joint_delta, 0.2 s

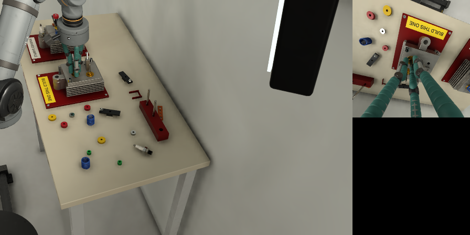R joints 30 -79 37 93 -15 58 -26, 460 224 948, 0 0 -100, -86 51 0, 16. Torso joints 780. Base. Camera 224 -830 1808, 40 59 -70, 89 -42 15

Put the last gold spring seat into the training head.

R502498506502503490503494 B500500500
